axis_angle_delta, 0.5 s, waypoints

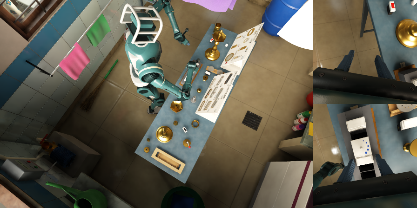R 439 -47 823, 18 21 -96, 76 -65 0, 56. L 450 244 872, 48 22 -85, 41 -91 0, 56. Base. Camera 54 -836 2437, 0 31 -95, 98 -18 -6

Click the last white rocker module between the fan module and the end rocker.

right position: 4.1 1.8 3.7; rotation: 0.49 -0.36 0.79 9.2; gripper: 6.1
left position: 0.0 0.0 0.0; rotation: 0.50 -0.18 0.85 0.2
base: 0.0 0.0 0.0
